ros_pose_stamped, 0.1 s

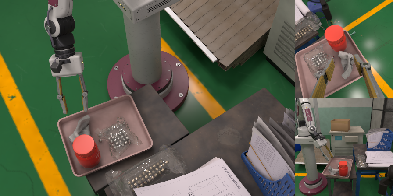R 508 409 126, 27 53 -81, 89 -46 0, 55. Camera 613 1122 1233, -25 -46 -85, -84 54 -5
pose: {position: {x: 0.5076, y: 0.4090, z: 0.1256}, orientation: {x: -0.812, y: -0.493, z: -0.267, w: 0.161}}
gripper: {position: 0.0549}

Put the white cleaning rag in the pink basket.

pose: {position: {x: 0.5039, y: 0.4018, z: 0.1556}, orientation: {x: -0.813, y: -0.493, z: -0.265, w: 0.162}}
